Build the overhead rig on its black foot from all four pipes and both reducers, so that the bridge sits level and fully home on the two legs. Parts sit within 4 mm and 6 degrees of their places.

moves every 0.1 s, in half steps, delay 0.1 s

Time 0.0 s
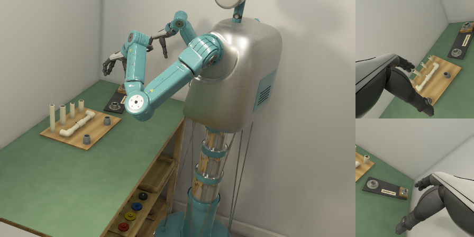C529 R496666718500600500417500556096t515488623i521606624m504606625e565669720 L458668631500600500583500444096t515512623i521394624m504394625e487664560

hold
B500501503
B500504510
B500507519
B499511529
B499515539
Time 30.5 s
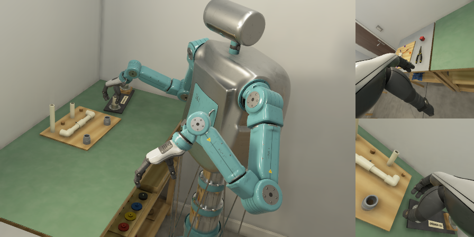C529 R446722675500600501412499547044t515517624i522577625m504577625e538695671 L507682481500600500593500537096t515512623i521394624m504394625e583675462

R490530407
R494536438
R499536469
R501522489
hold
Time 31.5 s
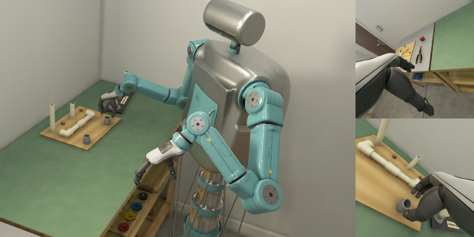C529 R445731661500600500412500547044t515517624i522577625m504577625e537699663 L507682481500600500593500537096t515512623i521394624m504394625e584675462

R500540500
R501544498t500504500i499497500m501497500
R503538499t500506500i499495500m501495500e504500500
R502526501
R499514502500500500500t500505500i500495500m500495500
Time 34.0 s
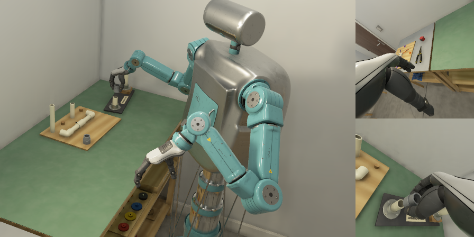C529 R451715711500600501418499557027t515526624i522568625m505567625e540686683 L507682481500600501593500537096t515512623i521394624m504394625e584675462

R512472603500506500500
R512472603500506500500
R512470603502506501500
R514472603502506501500
R513476601502506501500
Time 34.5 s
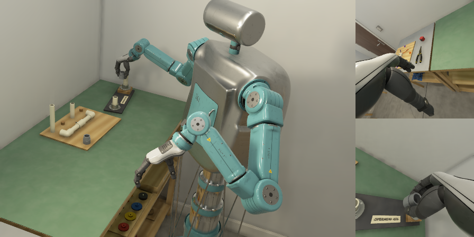C529 R454708738499600500421499562027t515526624i522568625m505567625e536677692 L507682481500600501593500537096t515512623i521394624m504394625e584675462

R512482598502506501500
R511490591502506501500
R509504566
R506514540
R501512516503502499500
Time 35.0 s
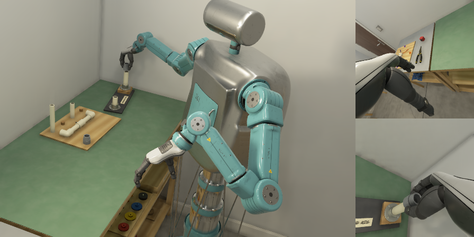C529 R456707759499600500423499564027t515526624i522568625m505567625e530669697 L507682481500600500593500537096t515512623i521394624m504394625e584675462

R500504504
hold
hold
R500504500
R500508500
R501510498
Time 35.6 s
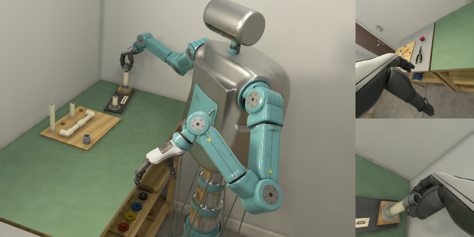C529 R456708759499600502424498565027t515526624i522568625m505567625e530669697 L507682481500600500593500537096t515512623i521394624m504394625e583675462

R501512498
R500512500
R500512500
R500512500
R500512500
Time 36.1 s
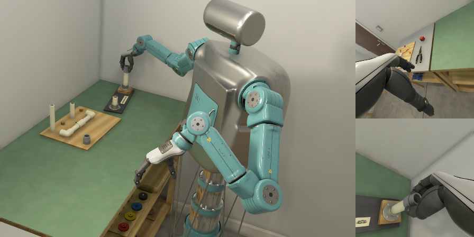C529 R456711759499600502424498565027t515526624i522568625m505567625e530670696 L507682481500600500593500537096t515512623i521394624m504394625e583675462

R500512500
R500512500
R500512500
R500510500
R500506500
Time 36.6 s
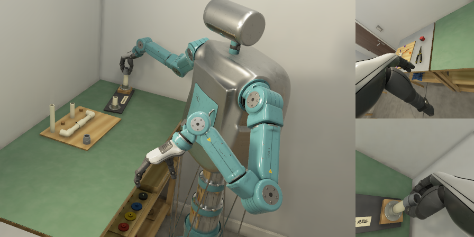C529 R456714759499600502424498565026t515526624i522568625m505567625e529671696 L507682481500600500593500537096t515512623i521394624m504394625e583675462

hold
hold
R500502500498500499500t501507499i499495499m500498499
R500500500t501500500i500499500m500499500
Rt500499500i500501500m500501500
R500500500t500499500i500502500m500502500
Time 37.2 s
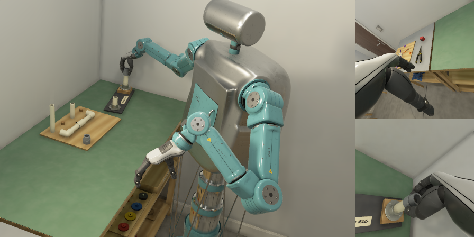C529 R456714759500600501424499565028t515524625i521569626m504567625e529671696 L507682481500600500593500537096t515512623i521394624m504394625e584675462

R500498500t500498500i500503500m500503500
R500494500t500498500i500503500m500503500
R500474500t500493500i500507500m500508500
R500452496i500505500
R495438473500498500500e515492509
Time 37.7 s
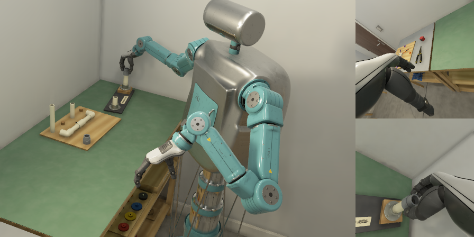C529 R456709758499600501424499565042t515519625i522576626m504575625e530670697 L507682481500600500593500537096t515512623i521394624m504394625e583675462

R489438448t500498500e521500503
R484460420500498500500
R482488401498498499500
R479508393498498499500
R477518392
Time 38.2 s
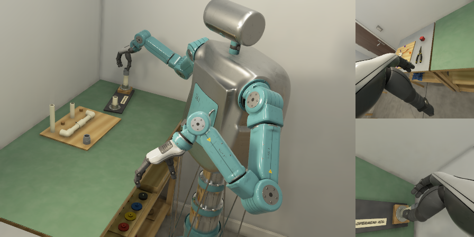C529 R452701737500600501423499564045t515517625i522577626m504577625e535675694 L507682481500600500593500537096t515512623i521394624m504394625e583675462

R477522392497496501500
R479522393
R479522393
R479524393498498499500
R477524392
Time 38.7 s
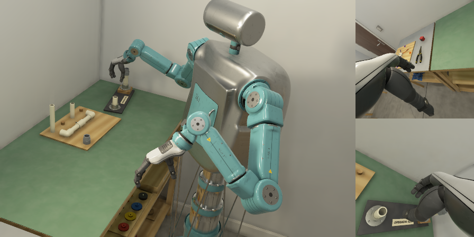C529 R447707709499600501422499562045t515517625i522577626m504577625e535683686 L507682481500600500593500537096t515512623i521394624m504394625e583675462

R479522393498496499500e486518478
R479522393
R478522395
R479522393500498500500
R479524393
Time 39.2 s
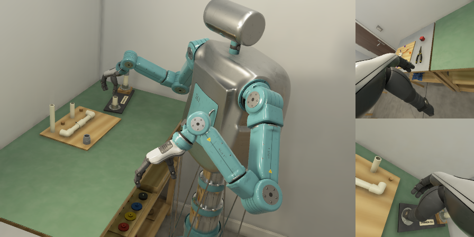C529 R442713681499600500420499561045t515517625i522577626m504577625e530689679 L507682481500600500593500537096t515512623i521394624m504394625e583675462

R479522393498496499500
R479522393
R479522393
R479524393500498500500
R479522393
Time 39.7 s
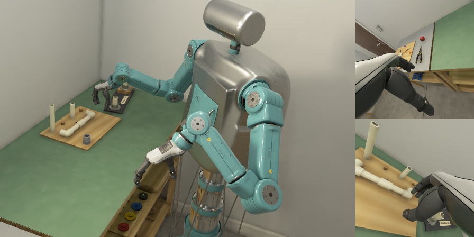C529 R436719652500600500419500559045t515517625i522577626m504577625e521694665 L507682481500600500593500537096t515512623i521394624m504394625e583675462

R480522396498496499500
R479524393e467510438
R478526395e468506436
R480528400499498502500
R483528408
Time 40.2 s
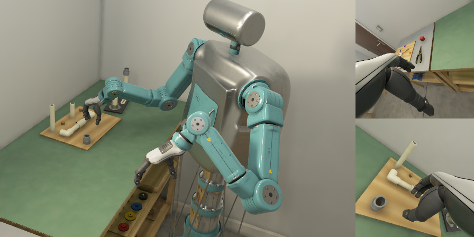C529 R431725625500600500418500557045t515517625i522577626m504577625e512697648 L507682481500600500593500537096t515512623i521394624m504394625e583675462

R487528432500498500500
R493524459
R497516483
hold
R500500500
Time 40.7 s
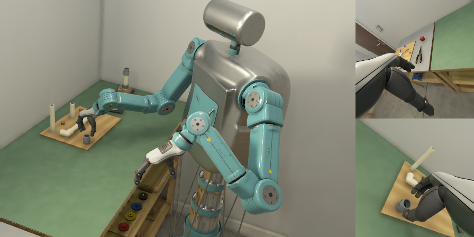C529 R429730614500600500418500557045t515517625i522577626m504577625e510697640 L507682481500600500593500537096t515512623i521394624m504394625e583675462

hold
hold
R500512500
R500526500
R500540500
R500544500t500504500i500497500m500497500
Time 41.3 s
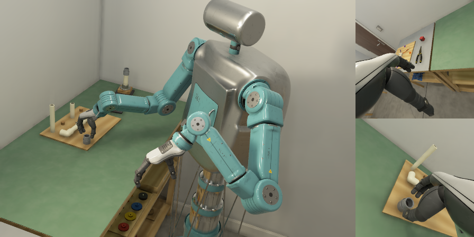C529 R429736614500600500418500557045t515517625i522577626m504577625e511697640 L507682481500600500593500537096t515512623i521394624m504394625e583675462

R502538501t500506500i500494500m500495500
R502526501t500506500
R500514500t500505500i500494500m500495500
Rt500505500i500494500m500495500
Rt500505500i500494500m500495500
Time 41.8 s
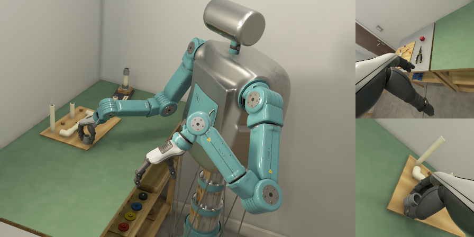C529 R429741614500600500418500557031t515523625i522569626m504570625e512698639 L507682481500600500593500537096t515512623i521394624m504394625e583675462

Rt500500499i500499500m500495500
Rt500501500i499498500m500499500
Rt501507498i499494498m500499499
Rt501514498i499491498m500498499
R501496503t501513497i500492498
